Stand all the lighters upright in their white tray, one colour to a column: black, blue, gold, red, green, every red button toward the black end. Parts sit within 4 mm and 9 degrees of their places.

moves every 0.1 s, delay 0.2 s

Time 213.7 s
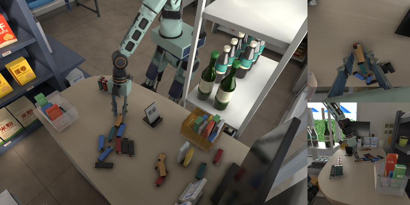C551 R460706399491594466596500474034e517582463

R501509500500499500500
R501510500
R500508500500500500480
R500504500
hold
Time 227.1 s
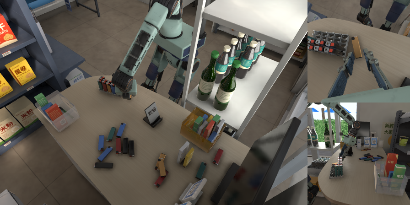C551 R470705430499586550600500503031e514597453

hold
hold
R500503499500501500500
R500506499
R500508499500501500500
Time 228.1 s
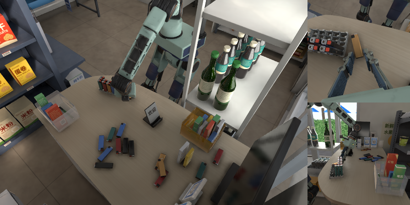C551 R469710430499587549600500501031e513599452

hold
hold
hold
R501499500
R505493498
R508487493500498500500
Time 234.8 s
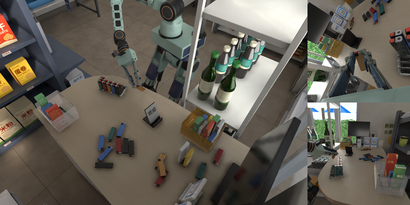C551 R481695441534538414411541483022e455634582

R511505508477491525500
R506508505486495515500
R502510501
R500510500
R500507500500500500517
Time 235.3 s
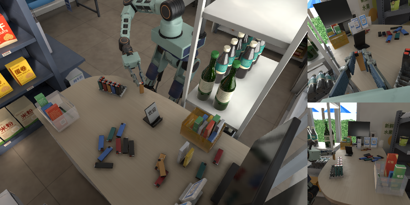C551 R485698444536521409407500463022e468663592

R499504500
hold
hold
hold
hold
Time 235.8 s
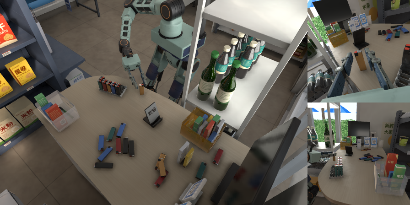C551 R485700444536521409407499463040e468665592

hold
R500500500505500502500
R500499501511500505500
R500498501517500507500e469421478
R500498500520500508500
R501497500521500509500e480395450
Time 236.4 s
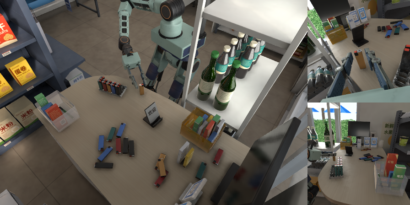C551 R485700445534537414407499463040e459645587

R501497500521500509500
R501497500522500509500e508403435
R500498498523500509500
R500499499525500510500e532424429
R500498499522500509500
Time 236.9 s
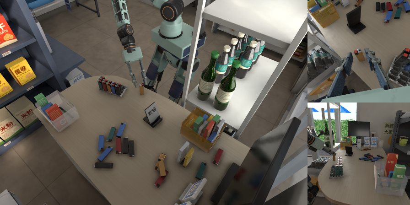C551 R485698444525574437407499462040e458590555

R500498499515500507474
R500499500509500504500
hold
hold
R499500500
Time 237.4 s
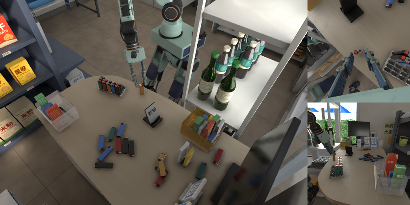C551 R485697444516589458407499462023e469573535

hold
hold
hold
R500491500
R498480501500503500500
R487466506498513501500
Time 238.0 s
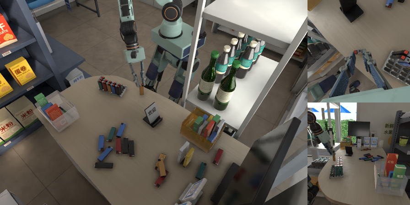C551 R485697444516589458407499462022e470573537

R473459511496523501500
R458471517494525500500
R446489520493524500500
R440501522492525499500
R444509521492526500500
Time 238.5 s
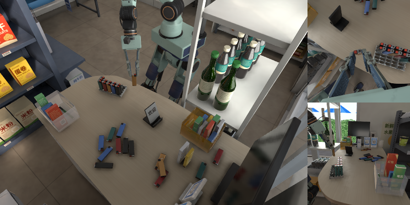C551 R471681450500586450400496495022e486564552

R458522514491524500500
R474530506492520500500
R486523501496513500500
R494513498
hold
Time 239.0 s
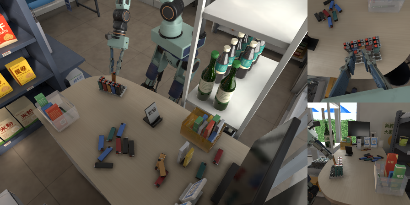C551 R448690457479578441406501535022e482565545

R500502499
hold
hold
hold
R500501500
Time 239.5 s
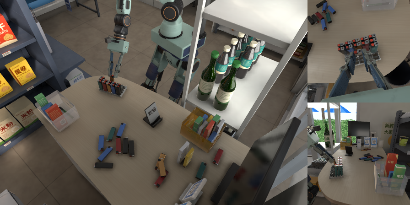C551 R448692457477578442407500537022e481565542

R500502500
R500503501
R501504501
R500504500503500499500
R499504497506500498500
R499503495507500497500
